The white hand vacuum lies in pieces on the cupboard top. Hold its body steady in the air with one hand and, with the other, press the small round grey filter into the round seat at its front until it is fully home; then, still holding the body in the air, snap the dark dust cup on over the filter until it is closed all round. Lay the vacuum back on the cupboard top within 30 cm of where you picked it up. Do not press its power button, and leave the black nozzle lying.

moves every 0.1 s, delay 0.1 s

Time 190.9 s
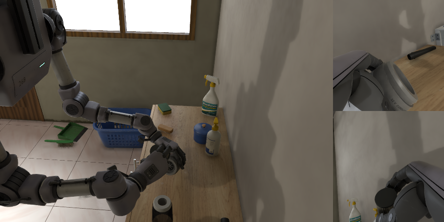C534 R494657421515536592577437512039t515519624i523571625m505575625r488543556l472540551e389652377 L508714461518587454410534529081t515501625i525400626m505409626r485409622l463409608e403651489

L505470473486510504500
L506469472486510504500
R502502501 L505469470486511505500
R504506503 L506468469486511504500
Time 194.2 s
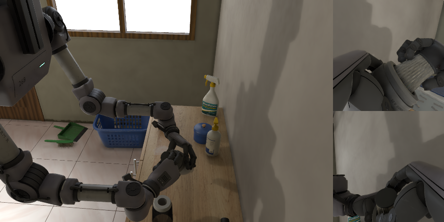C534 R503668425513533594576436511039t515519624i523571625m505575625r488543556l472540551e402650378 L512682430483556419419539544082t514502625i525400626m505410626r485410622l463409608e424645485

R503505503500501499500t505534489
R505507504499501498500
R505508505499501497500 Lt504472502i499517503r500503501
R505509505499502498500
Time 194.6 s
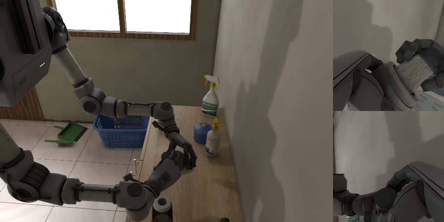C534 R504669426514533593575435511039t517519624i523571625m505575625r488543556l472540551e403650379 L512682430483556419419539544082t512502625i525400626m505410626r485409622l463409608e424645485

R505509505499502499500 Lt507472502i499517503r500507500
R505508504 Lt505466501i499515502m500509498r500503500
R504507502
hold
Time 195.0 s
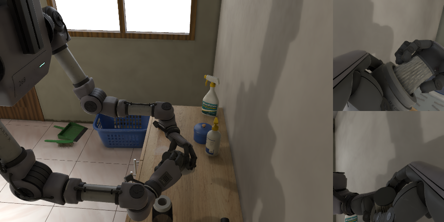C534 R505671427516532593573433511039t520519624i523571625m505574625r488543556l472540551e404649379 L513683431483556419418538544080t509501625i525403627m505409626r485408622l463408608e425645485

hold
R500502500
R497498498
R495497497500500502500
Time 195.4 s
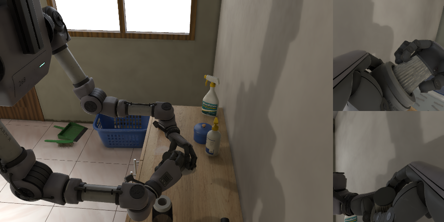C534 R505670427517533593573433510039t519519624i523571625m505574625r488543556l472540551e403650379 L513683430483556419418538544079t509499625i525402626m505408625r485407622l462408608e424645485

R495496497
R497497498 Lt504468501i499514503m500511499r500503500
R498498499 Lt502468500r500503500
hold
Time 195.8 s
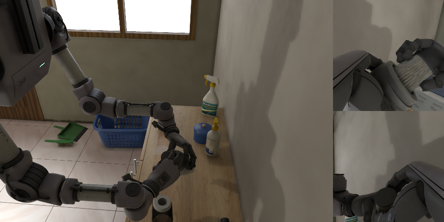C534 R503669425516533593574434510039t517519624i523571625m505575625r488543556l472540551e401650379 L512682430483556419419539544081t512500625i525399626m505408625r485408622l463408608e424645485

Lt500468500i499520503m500510499
Rt504534489m500482494
hold
Rt504526493i499487497m500486496 Li499514503m500511499r501504500
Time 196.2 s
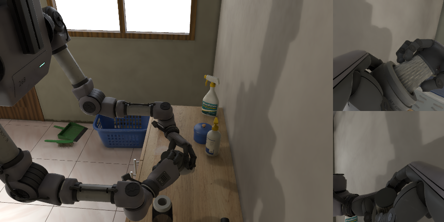C534 R503668425516533593574434510039t516519624i523571625m505575625r488543556l472540551e401650379 L512682429483556419419539543079t511499625i525402627m505408626r485408622l463408608e423645484

Rt501509499i500496499m500495499
R500500500t500499500i500501500m500501500 Lt500469501i500515503
Lt500469500i499519503
Ri500501500m500501500
R499499499t500500499i500501500m500501500
